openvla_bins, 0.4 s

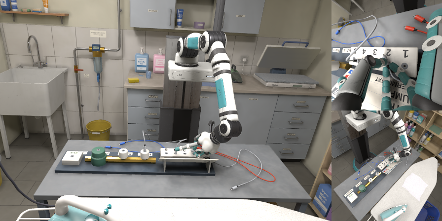R 147 194 1163, -45 48 75, 42 86 -30, 10, tips 0 -11 145, 112 -36 130, 9 10 146, -9 10 146, -109 -36 132. Base. Camera 706, 6 -91 -40

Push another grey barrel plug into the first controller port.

128 126 127 128 128 128 0 128 130 128 123 130 133 127 127 127 129 126 128 134 130 134 128 128 128
